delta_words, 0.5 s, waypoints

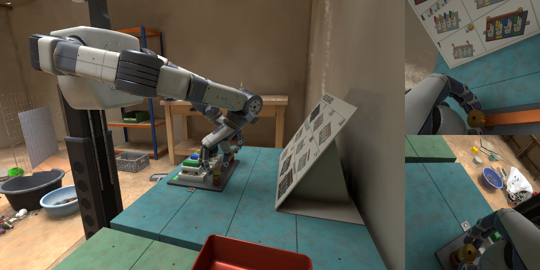R 28 274 636, 0 100 0, -99 0 -12, 24, tips 15 26 124, 24 65 126, 6 66 126, -10 40 66, -21 38 59. L 101 275 820, 0 100 0, -100 0 -4, 22, tips 15 -27 124, 24 -63 126, 7 -66 125, -10 -41 66, -22 -39 59. Base. Camera 1138, -1 25 97, 100 5 0

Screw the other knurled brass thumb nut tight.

R left 1 cw 63 close 19t502518496i498493497m500492498r500500496l501501496 L right 0 cw 55 close 18t501481494i499508496m499510496r500500495l501499497 B500500500
